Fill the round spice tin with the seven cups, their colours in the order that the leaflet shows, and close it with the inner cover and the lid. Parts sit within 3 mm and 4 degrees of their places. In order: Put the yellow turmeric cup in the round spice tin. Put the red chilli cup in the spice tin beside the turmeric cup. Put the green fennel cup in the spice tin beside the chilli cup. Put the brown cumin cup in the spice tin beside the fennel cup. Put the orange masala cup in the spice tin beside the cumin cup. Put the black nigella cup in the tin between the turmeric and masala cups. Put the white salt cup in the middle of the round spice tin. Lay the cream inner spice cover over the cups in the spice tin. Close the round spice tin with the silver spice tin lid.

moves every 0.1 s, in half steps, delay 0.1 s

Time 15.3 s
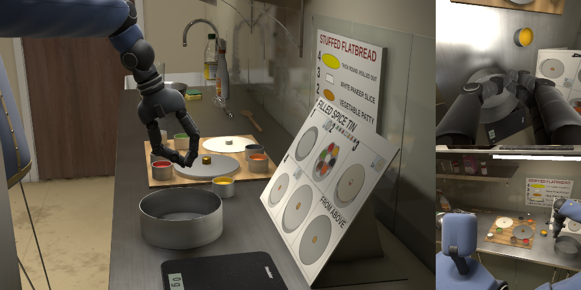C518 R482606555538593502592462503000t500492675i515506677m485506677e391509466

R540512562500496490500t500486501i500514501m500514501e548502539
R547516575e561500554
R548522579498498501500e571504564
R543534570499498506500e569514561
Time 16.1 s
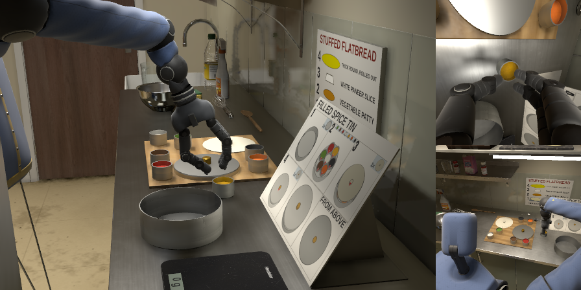C518 R499620578537593502593463506021t500477676i515521678m485521678e415512487

R496506501
hold
hold
R497508502
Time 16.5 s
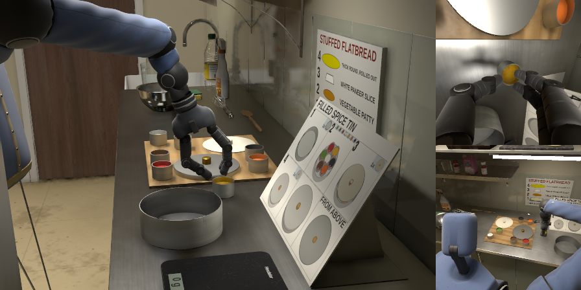C518 R498622578537593502593463506021t500477676i515521678m485521678e415513487

R495518504
R495524504
R497522502
R497516502
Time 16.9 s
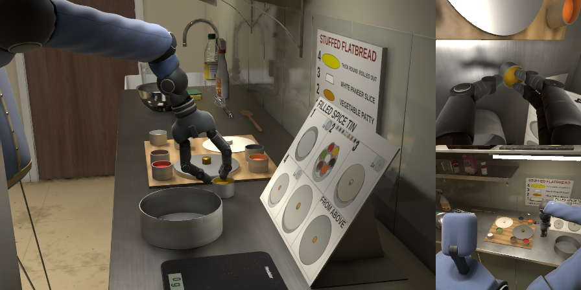C518 R498627579537593502593463506021t500477676i515521678m485521678e417516486

R498508501
R500502503
hold
hold
